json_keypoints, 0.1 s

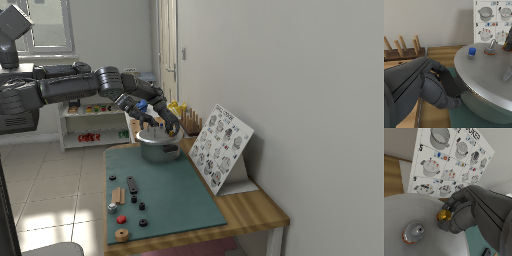R 660 -135 134, 0 0 -100, 53 -85 0, 21, tips 13 21 105, 20 56 105, 4 55 105, -8 33 51, -18 33 46. L 611 54 91, 0 -64 -77, -100 -1 1, 62, tips 13 -10 105, 18 -84 105, 3 -85 105, -11 -78 102, -23 -79 90. Base. Camera 185 -1386 624, 40 86 -33, 91 -42 0
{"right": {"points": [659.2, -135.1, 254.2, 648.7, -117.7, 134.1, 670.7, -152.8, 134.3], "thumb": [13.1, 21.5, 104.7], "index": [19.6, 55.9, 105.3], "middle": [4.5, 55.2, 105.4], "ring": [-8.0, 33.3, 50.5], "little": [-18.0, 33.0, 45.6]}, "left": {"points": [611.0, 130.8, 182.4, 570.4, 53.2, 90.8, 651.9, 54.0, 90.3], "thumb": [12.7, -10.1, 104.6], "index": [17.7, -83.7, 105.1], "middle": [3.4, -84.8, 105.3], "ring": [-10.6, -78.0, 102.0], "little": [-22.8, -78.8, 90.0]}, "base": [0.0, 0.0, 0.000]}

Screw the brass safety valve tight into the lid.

{"right": {"points": [657.5, -135.0, 258.4, 634.2, -121.9, 138.4, 680.5, -148.2, 138.4], "thumb": [13.7, 13.8, 104.1], "index": [19.7, 63.9, 105.2], "middle": [4.4, 63.1, 104.9], "ring": [-8.1, 33.3, 51.6], "little": [-17.7, 32.9, 45.8]}, "left": {"points": [610.6, 130.6, 182.7, 578.3, 53.2, 90.9, 643.3, 53.8, 90.5], "thumb": [12.7, -20.2, 103.6], "index": [17.2, -74.5, 106.1], "middle": [3.3, -81.9, 105.3], "ring": [-10.6, -76.9, 102.0], "little": [-22.7, -78.9, 89.9]}}
